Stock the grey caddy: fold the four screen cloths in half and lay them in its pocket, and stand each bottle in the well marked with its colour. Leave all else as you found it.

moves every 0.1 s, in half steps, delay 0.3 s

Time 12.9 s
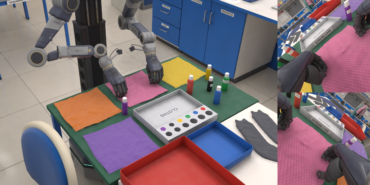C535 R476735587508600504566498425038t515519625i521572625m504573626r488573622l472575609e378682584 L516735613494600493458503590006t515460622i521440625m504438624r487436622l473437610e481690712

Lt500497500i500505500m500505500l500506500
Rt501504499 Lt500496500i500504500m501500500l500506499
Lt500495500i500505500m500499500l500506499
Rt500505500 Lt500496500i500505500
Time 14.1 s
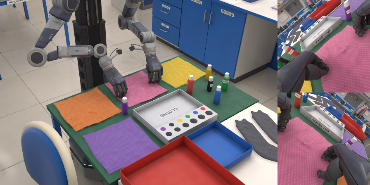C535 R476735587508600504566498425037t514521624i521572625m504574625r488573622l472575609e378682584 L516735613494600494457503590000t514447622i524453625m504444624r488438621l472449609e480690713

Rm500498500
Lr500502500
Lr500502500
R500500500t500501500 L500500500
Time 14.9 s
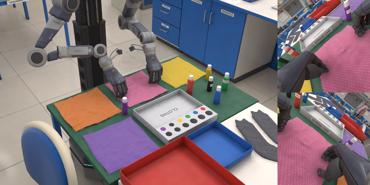C535 R476735587508600504566498425032t516525624i521572625m504572625r488573622l472575609e378682584 L516735613494600494457503590000t512446622i521452625m503444624r488443621l473451609e480690713

Rt499496500m501500500
Lr500502500
Rt499497500 Lr500501500
R500500503
Lr500501500
Rt500498501m499501500
hold
Lr501501500
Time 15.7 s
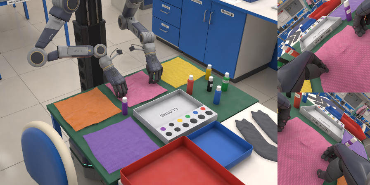C535 R476735587508600504566498425036t515521624i521572625m504572625r488573622l472575609e378682584 L516735613494600494457503590000t512446622i521452625m503444624r488447620l473451609e480690713

hold
Lr500501500
hold
Lr500501500
hold
Lr500501500
Rt501498500
Lr500501500
hold
Lr500501500
hold
Lr500501500
hold
Lr500501500
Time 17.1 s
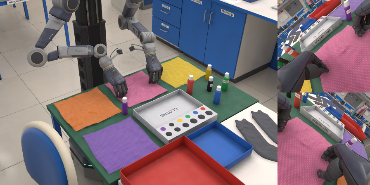C535 R476735587508600504566498425036t515521624i521572625m504573625r488573622l472575609e378682584 L516735613494600494457503590000t512446622i521452625m503444624r488451620l473451609e480690713

hold
L502494501r500501500
Rt502497500 L502488501
L500486500t505484492i499509496m501501499r499493503l497493502
Rt502498500 L500486500t502522506i502479505m500481504r498470506l494471503
L499490502t502556504i501451502m500460503r499456504l496456498
Lt501565501i501450500m499456500r500457499l502456492
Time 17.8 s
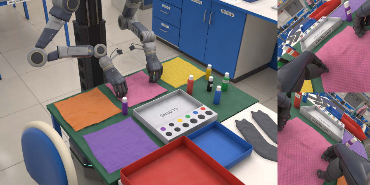C535 R476735587508600504566498425037t515520624i521572625m504572625r488573622l472575609e378682584 L516733613494600494457503590000t512446622i522452625m503443625r488450621l472450609e481690712

Lt502546496i498468497m501470497r502473497
Lt501521495i498481495m501486497r501485497l504488494
Lr501492498l502496497
Rt501500500m501500500
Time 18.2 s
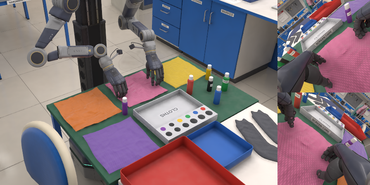C535 R476735587508600504566498425037t516520624i521572625m504572625r488573622l472575609e378682584 L516732613494600494457503590088t514505625i523405627m503399626r487401624l470400605e481690712

Rt500500501 Lt500501500
hold
hold
Rm499500500
Rt500500499
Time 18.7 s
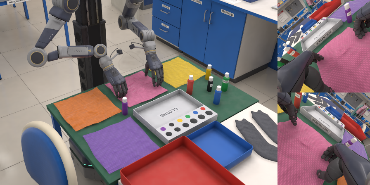C535 R476735587508600504566498425037t515520625i521572625m505572625r488573622l472575609e378682584 L516732613494600494457503590096t515512623i521398625m504394625r488393622l473399604e481690712

Rt500502499r500497500l501498500
Ri500499500m500498500r500498500
Rm501500500r500497500l500497500
Rt501513498i500494499m500497499r500496500l500495500
Rt502525493i500488497m500494498r500496500
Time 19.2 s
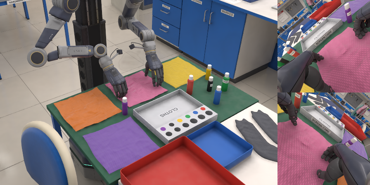C535 R476735587508600504566498425036t515521624i521572625m504572625r488571622l473573609e378682584 L516732613494600494457503590096t515512623i521398625m504394625r488393622l473399604e481690712

Rt503533488i499483495m500491497r500496500
Rt502521492m500492498r500496500l500496500
Rt500503500i500496500m500496500r500495500l500495500
Rt498478508i501509503m500504503r500502500l500501500
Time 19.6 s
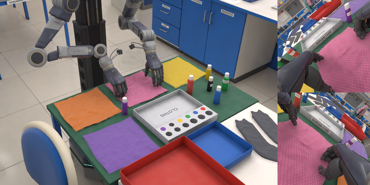C535 R476735587508600504566498425003t517544618i521559622m504566623r488567622l473569609e378682584 L516732613494600494457503590096t515512623i521398625m504394625r488393622l473399604e481690712

R499500502t498482507i501508503r500501500l500502500
Rt499485505i500506502m500502502l500502500
Rt500499501m500501501r500495500l500496500
Rt501509498i500495499m500499500l500495500
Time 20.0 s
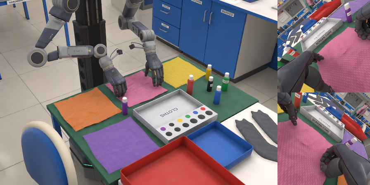C535 R476735587508600504566498425016t515534623i521564625m504565625r488566622l472567609e378682584 L516732613494600494457503590096t515512623i521398625m504394625r488393622l473399604e481690712

Rt502518495i500491498m500496499
Rt502519493i500490497m500495498
Rt502521491i499488496m500493498r500499500l500499500
Rt498487504i500503502m500499501r500501500l500501500
